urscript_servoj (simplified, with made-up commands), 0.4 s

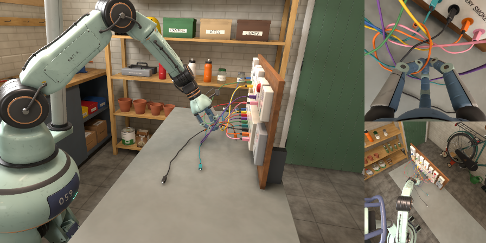R joints -47 38 92 120 -35 4, 504 403 85, 57 -1 -82, -1 -100 0, 0, tips 0 -6 147, 6 4 148, -6 4 147. Torso joints 291. Base. Camera 563 -560 477, -19 91 -36, 98 21 3
servoj([-0.8256, 0.6678, 1.5994, 2.0947, -0.6106, 0.0760])
rq_move(255)
set_thumb([0.000, -0.006, 0.147])
set_index([0.006, 0.004, 0.148])
set_middle([-0.006, 0.004, 0.147])
set_torso([0.291])
set_base([0.000, 0.000, 0.0000])

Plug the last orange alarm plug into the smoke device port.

servoj([-0.8346, 0.6432, 1.6061, 2.1035, -0.6288, 0.0647])
set_thumb([0.000, 0.004, 0.142])
set_index([-0.008, -0.004, 0.139])
set_middle([0.007, -0.004, 0.139])
